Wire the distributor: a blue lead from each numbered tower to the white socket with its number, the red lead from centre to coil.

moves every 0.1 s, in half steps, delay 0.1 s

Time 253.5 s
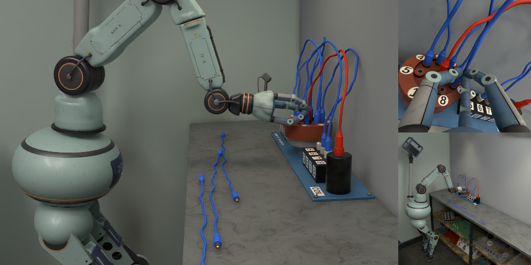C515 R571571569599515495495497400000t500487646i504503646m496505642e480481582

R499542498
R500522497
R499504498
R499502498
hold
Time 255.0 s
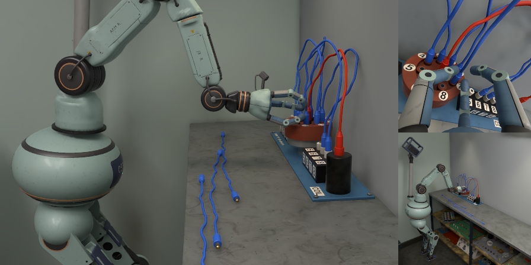C515 R567569568598518494495495400027t500478646i519511646m482510647e476476582

R449492484483502514500t500501500i499499500
R452496474472502519500
R459502461461500528500i499500500
R463506450450498537500
R465508446446494542500
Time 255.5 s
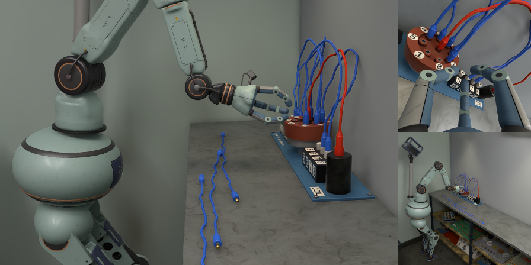C515 R554569560592536486500464407026t500479646i518510646m482510646e464466582

R467510445449492542500
R467510445452490543500
R467510445456488544500
R469508443459484548500
R469510443463482547500
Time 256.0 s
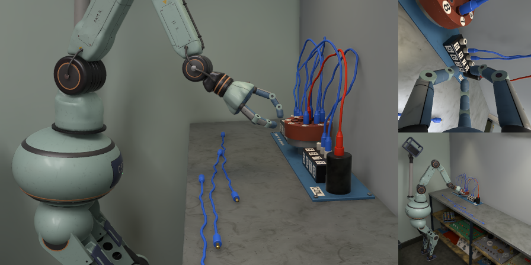C515 R544573544574563474532435431025t500479646i518510646m482510646e455460582

R470508445467480546500
R469510448472478545500
R468510446476476544500
R467510442479474547500
R468510439483472549500
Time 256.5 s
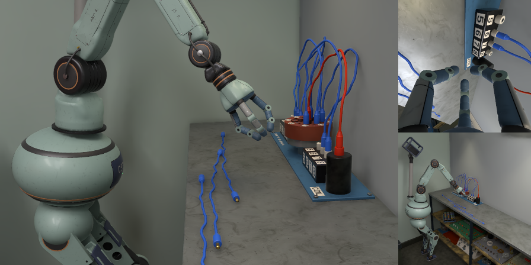C515 R534576530549582470571443460025t500479646i518510646m482510646e454460579

R468510439489470547500
R468510439493466546500
R468512439497466545500
R469512441502464544500
R469514443505464542500
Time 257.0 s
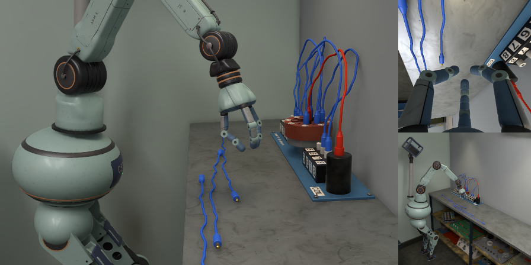C515 R525579514519595477597478489025t500479646i518510646m482510646e458465569

R472518451507470532500
R478524459508476527500
R486530473506482518500
R492534483503488510500
R497528492
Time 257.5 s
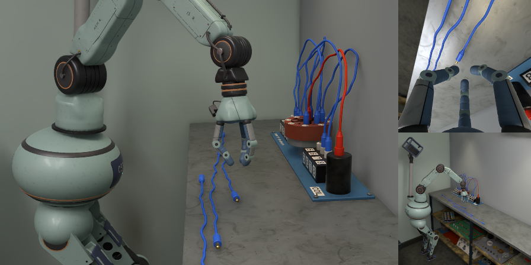C515 R519586504502599486600500509025t500479646i518510646m482510646e464473560

R499520498
R498510501500500500500
hold
R500500500
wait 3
R498508504
R496518508
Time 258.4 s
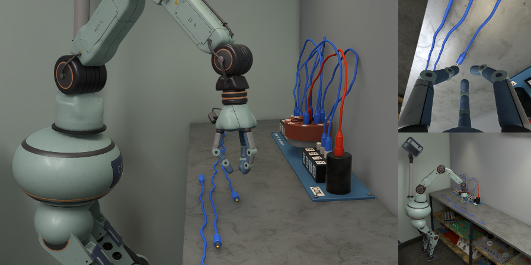C515 R518589504502599486600500510025t500479646i518510646m482510646e465475559

R493536513500498500500
R491548515
R491550512500498500500
R493544508500498500500
R497536502
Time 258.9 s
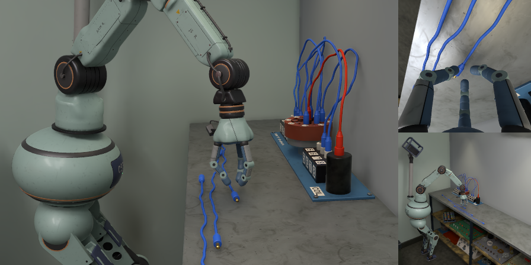C515 R516599507502599486599500511025t500479646i518510646m482510646e468478558

R500526500
R502516499
R500510500
hold
hold
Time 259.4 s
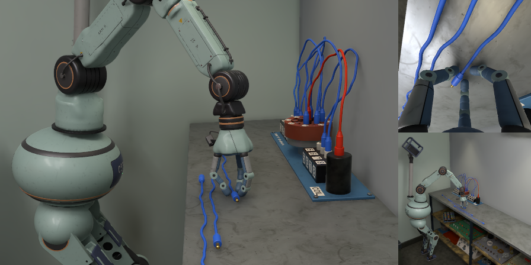C515 R516604508502599486599500512024t500479646i517510645m482510646e469480557

Ri502501502
hold
Rt500505500i499499502m504498500
Ri498499501
Rt500505500i498499501m504498500
Rt500505500i498498501m504497500
Rt500499500i498498501m499500500
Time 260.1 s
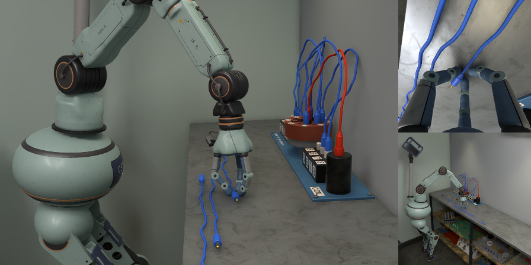C515 R516604508502599486599500512017t500484647i514508645m485509647e469480557

Ri498498501
Ri497498501
Rm500499500
Ri497498501
Ri497498501
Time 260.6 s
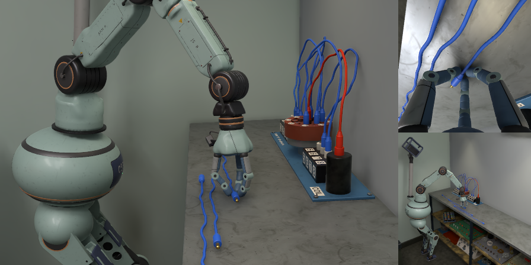C515 R516604508502599486599500512014t500483646i509505646m484509647e469480557

Ri497498501
Ri497498500
Ri496498500
Ri496498500
Ri496498500
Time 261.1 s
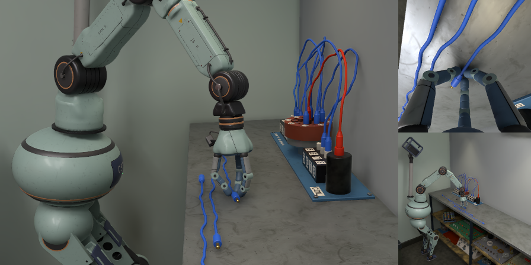C515 R516604508502599486599500512011t500483646i505503646m484509647e469480557

Ri496497500
Rt500507497i492495494m510494495
Rt500521489i477486479m526485482
Rt500532479i466480461m536479467
Rt500533477i463478457m534480467
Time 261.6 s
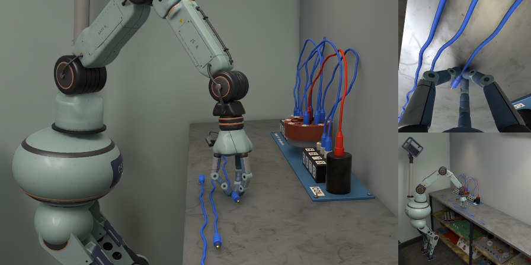C515 R516604508502599486599500512002t500485645i502502646m492504643e469480557

Rm532482469
hold
hold
R499496498
R499486498
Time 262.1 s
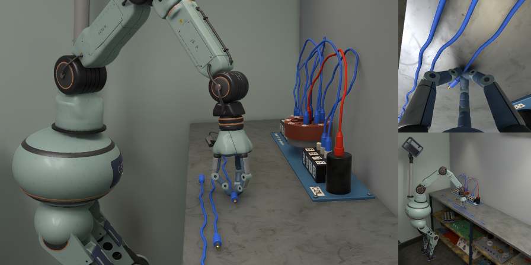C515 R516604508502599486599500512000t500486645i502502646m493503642e469480557

R502470499499502498500t500529480i465479461m529484473
R506458501498504497500t500524484i470481469m524487480
R512456506495510491500t500519489i475485478m518490487
R519460508492518483500t500514492i481488484m513493492
R529464511490528475500
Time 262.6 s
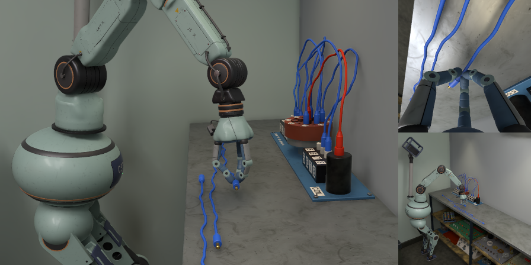C515 R519594508508598482600493504001t500486645i502502646m493504642e465474561

R538470513489534466500
R542474515491538459500
R541474514495538458500t500497501i502500501m498502504
R541474514500534457500
R538478513504532456500m500501503
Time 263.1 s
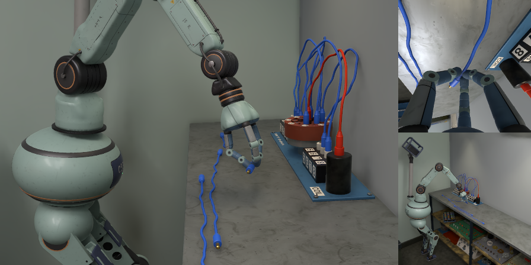C515 R531586511533589468587458473006t500482646i504503647m490505646e462468568

R533482510506528459500m503499501
R530482509507524464500m504497500
R533482513510522464500m505497500
R537480514517524456500m506496499
R539478515523524452500i498500499m506496499
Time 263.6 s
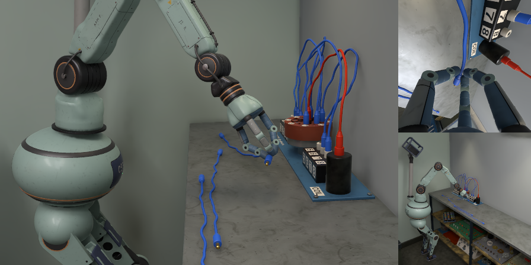C515 R541581514556575464556434450006t500481647i506502648m493505648e461467570

R543476512528524448500m507495498
R544476514531522448500t500511496i485493491m515491490
R543476512535520450500t500524487i469484474m530482473
R528486506525512468500t500502499i494499498m505497497
R508496501t500514493i479491485m521488485
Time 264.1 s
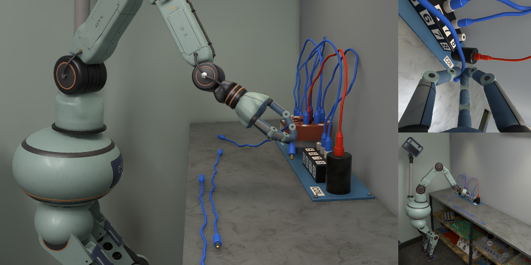C515 R552575517577555468515435425002t500484646i506500647m496502647e463469568

R500498500500500497500t500526484i465483468m534480467
Rt500534476i459480454m541477453
hold
hold
Rt500530480i462481461m538480460
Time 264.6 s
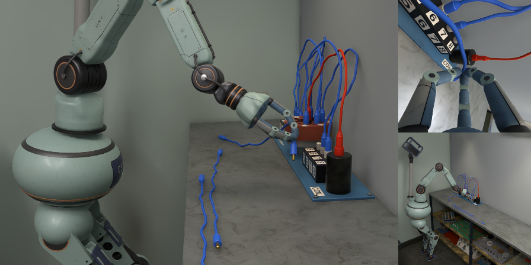C515 R552574517578554468515435425000t500485646i506500647m497501647e463469568

Rt500524485i467484470m533482469
Rt500519490i472487479m527486478
Rt500516492i476490483m523488483
hold
hold
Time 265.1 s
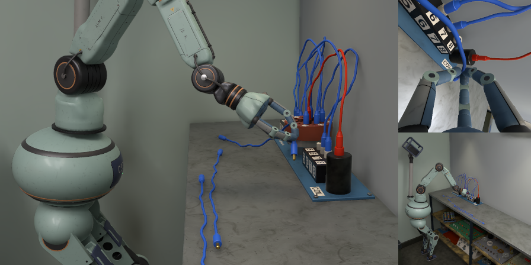C515 R552574517578554468515435425001t500484646i506500647m496501647e463469568

hold
R497502500497498505500
R494504499493496511500
R492508496489494519500
R488510494485492527500
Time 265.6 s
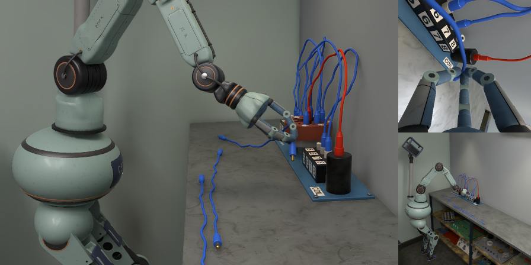C515 R551575517574559468522433429001t500484646i506500647m496501647e463469569

R484514492480488533500
R481518492478484540500t500520489i472487478m527485477
R481518492481484540500t500523486i469485473m531483472
R481518492484482541500t500526484i465483468m534481467
R480518490484480541500t500529481i463482463m537480462
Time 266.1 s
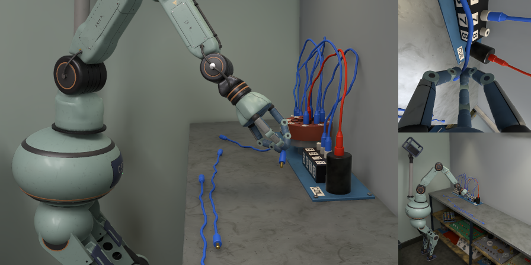C515 R546580515555576465555436447001t500484646i506500647m497501647e463468570

R480518490486480541500t500532478i460480457m539479456
R481518492490478543500t500533476i459480454m540478453
R481518492495476542500
R483518491495476539500
R481518489497476538500t500531479i461481459m538479458
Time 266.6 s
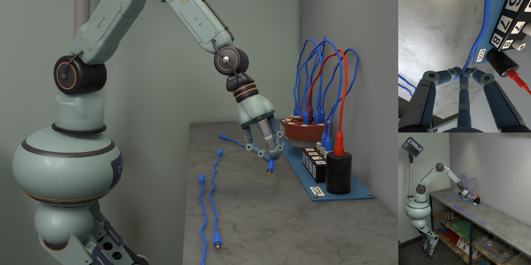C515 R539586512530590468585459467000t500485646i506500647m497500647e466471568

R483518491501474537500t500531478i460480457m539479456
R481520489504472538500t500528481i463482463m536481462
R481522489506474536500t500528482i463482464m536481463
R483524491507476532500t500523487i469485473m531484472
R488530494507482525500t500517491i475489481m525487481
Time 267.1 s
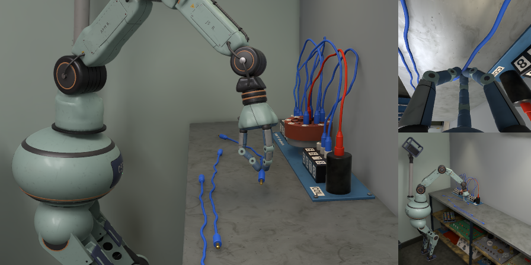C515 R534592510506597477599492489001t500484646i506500647m497501647e471479564

R492534496505488516500t500516492i476490483m523488482
R496538498502494509500
R499538498
R499532498
R500522500
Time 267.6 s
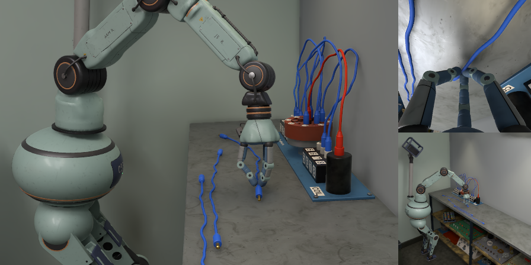C515 R532601509499598479600500494001t500484646i506500647m496501647e476486561

R500516500
R500510500
hold
hold
hold
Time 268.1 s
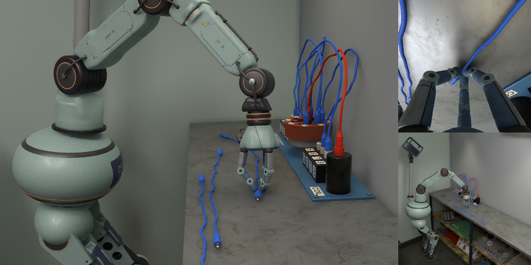C515 R532603509499598479600500494001t500484646i506500647m496501647e476487560

hold
hold
R500498500
Rt500513494i482493487m517491487
R500498500t500504497i496501495m502500495
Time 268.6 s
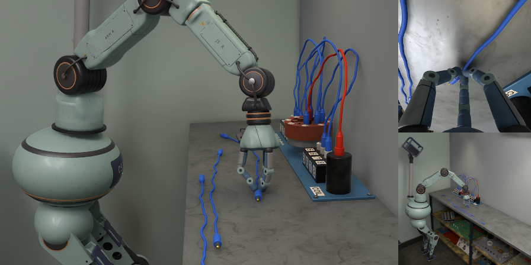C515 R532603509499598479600500494001t500484646i506500647m496501647e476487560

Rt500497500i509508499m489508499
R500496500t500495501i512509500m486509500
R500492500t500494502i513508501
R500482497503498500500t500497501i507504501m493504501
R499474493i502501500
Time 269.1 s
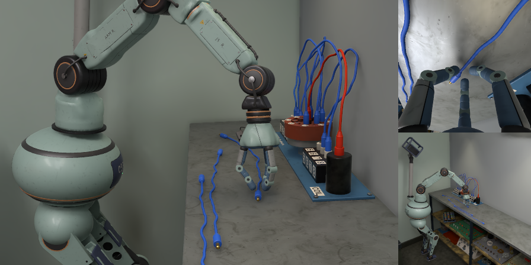C515 R532601509499598480600500495025t500479647i518511647m483510646e476486560

R499474486506500501500
R500476480507500499500
R500484480507500499500
R500490484507500499500
hold
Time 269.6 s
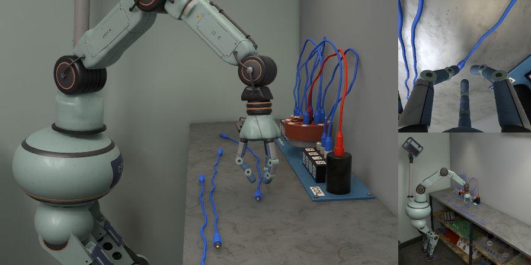C515 R532595505499599485600500495026t500479647i518510647m482511647e474485557

hold
R500500500
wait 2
R499508506503504500500
R496516511504508499500
R497526512504510499500
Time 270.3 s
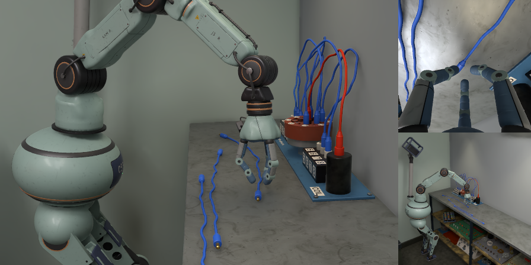C515 R532597506499599488600500492026t500479647i518510647m482511647e474486557

R497532510504510499500
R499532506503506500500
R498526501
R500518500
R500510500
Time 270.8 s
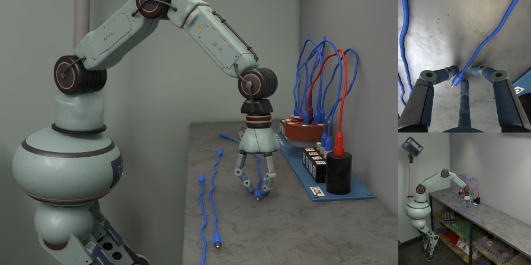C515 R531604507499599490599500487026t500479647i518510646m482511647e476490556

hold
R499506498
Rt500501500
Ri501501501
Rt500506500i497499501m504497500
hold
Rt500505500m504497500
Rt500501500i497498501m501500500
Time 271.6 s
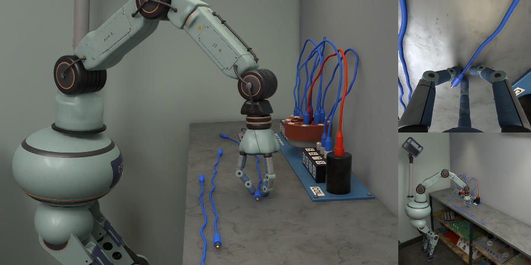C515 R531604507499599490599500487018t500484647i515509646m484509647e476490556

Ri497498501
Ri497498500
Ri496498500
Ri496498500
Ri496498500
